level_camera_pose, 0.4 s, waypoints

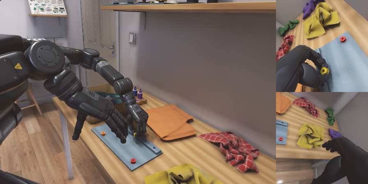R -90 289 405, 0 100 0, 99 0 14, 96, tips 15 -12 123, 21 106 124, 4 106 125, -13 107 122, -28 104 102. L 6 500 716, 0 100 0, -71 0 70, 13, tips 15 -32 124, 24 -58 126, 7 -61 125, -10 -40 61, -21 -40 55. Base. Camera 559, 1 38 92, 100 -3 0
R477572351500600500599500514096t500500500i500500500m500500500r500500500l500500500 L502625429500600500429500570013t500500500i500500500m500500500r500500500l500500500 B500500500

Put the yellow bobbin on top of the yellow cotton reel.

R477572351500600500599500513096 L499616452500600500421500562000t501493499i499504499m500503499r500499498l500500499
